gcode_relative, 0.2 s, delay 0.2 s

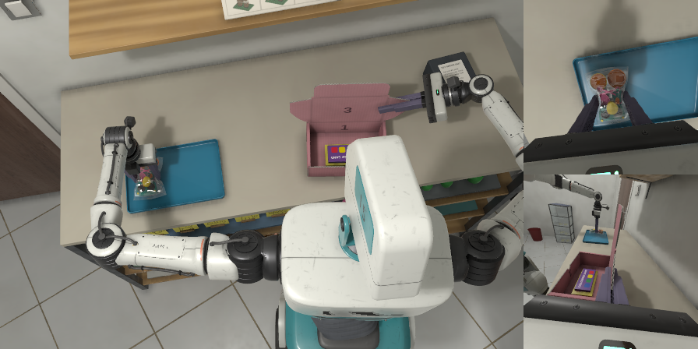R 526 -111 994, 0 94 -34, 100 1 0, 2. L 366 590 879, 0 0 -100, 15 -99 0, 57. Base. Camera -185 132 2240, 38 7 -92, 2 -100 -7

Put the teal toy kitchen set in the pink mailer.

T1 G91 G1 X0.0 Y0.0 Z0.0 A0.0 B0.0 C0.0 S0.0
T2 G91 G1 X-0.2 Y-0.2 Z0.7 A-0.4 B-0.2 C0.0 S56.2
